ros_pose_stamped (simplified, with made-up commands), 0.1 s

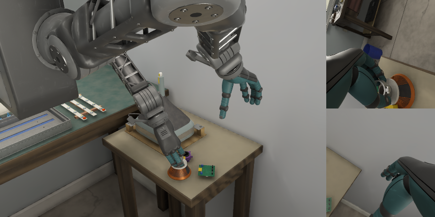R 398 -363 295, 0 0 -100, 100 0 0, 96, tips 15 -12 123, 21 106 124, 4 106 125, -13 107 122. L 330 -193 61, 41 -11 -90, 47 87 11, 26, tips 15 -20 125, 23 -59 123, 6 -63 124, -10 -43 56. Base. Camera -241 -804 714, 57 67 -48, 74 -67 -6
right_pose: {position: {x: 0.3984, y: -0.3629, z: 0.2949}, orientation: {x: -0.707, y: -0.708, z: 0.000, w: 0.001}}
right_gripper: {position: 0.0960}
right_thumb: {thumb_x: 0.0149, thumb_y: -0.0120, thumb_z: 0.1231}
right_index: {index_x: 0.0211, index_y: 0.1056, index_z: 0.1242}
right_middle: {middle_x: 0.0039, middle_y: 0.1063, middle_z: 0.1253}
right_ring: {ring_x: -0.0125, ring_y: 0.1067, ring_z: 0.1216}
left_pose: {position: {x: 0.3296, y: -0.1926, z: 0.0614}, orientation: {x: 0.251, y: 0.943, z: 0.000, w: 0.219}}
left_gripper: {position: 0.0260}
left_thumb: {thumb_x: 0.0150, thumb_y: -0.0198, thumb_z: 0.1251}
left_index: {index_x: 0.0226, index_y: -0.0589, index_z: 0.1227}
left_middle: {middle_x: 0.0059, middle_y: -0.0627, middle_z: 0.1245}
left_ring: {ring_x: -0.0099, ring_y: -0.0430, ring_z: 0.0557}
base: {forward: 0.0000, left: 0.0000, turn_left: 0.000}

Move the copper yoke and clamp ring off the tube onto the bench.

right_pose: {position: {x: 0.3982, y: -0.3629, z: 0.2948}, orientation: {x: -0.707, y: -0.708, z: 0.000, w: 0.001}}
left_pose: {position: {x: 0.3305, y: -0.1919, z: 0.0649}, orientation: {x: 0.245, y: 0.953, z: 0.003, w: 0.176}}
left_gripper: {position: 0.0519}
left_thumb: {thumb_x: 0.0150, thumb_y: -0.0078, thumb_z: 0.1240}
left_index: {index_x: 0.0236, index_y: -0.0779, index_z: 0.1247}
left_middle: {middle_x: 0.0059, middle_y: -0.0797, middle_z: 0.1255}
left_ring: {ring_x: -0.0099, ring_y: -0.0420, ring_z: 0.0608}
